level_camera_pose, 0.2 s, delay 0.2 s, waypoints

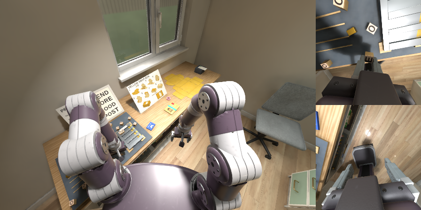R 147 679 299, 0 100 0, 100 0 -8, 94. L -254 775 239, 0 100 -1, 92 0 40, 24. Base. Camera 857, 0 74 67, 100 0 0
R537670325500600500600500492094 L436694310500600499592500540024 B500500500

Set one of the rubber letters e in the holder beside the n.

L436693318500600499580500560012
